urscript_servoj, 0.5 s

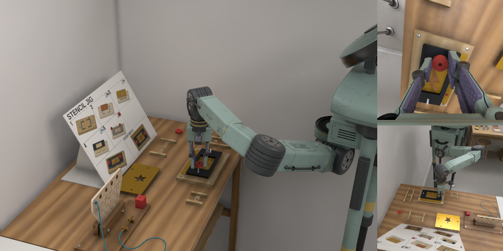R joints -77 110 80 111 68 92 -152, 647 132 76, 0 -1 -100, 90 44 0, 28. Torso joints 570. Base. Camera -104 1495 1048, 44 -76 -47, -86 -51 1
servoj([-1.3378, 1.9144, 1.3945, 1.9322, 1.1817, 1.6010, -2.6541])
rq_move(195)
set_torso([0.570])
set_base([0.000, 0.000, 0.0000])

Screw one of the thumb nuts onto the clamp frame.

servoj([-1.3344, 1.9097, 1.4149, 1.9399, 1.2004, 1.5874, -2.6664])
rq_move(211)
set_base([0.000, 0.000, 0.0001])
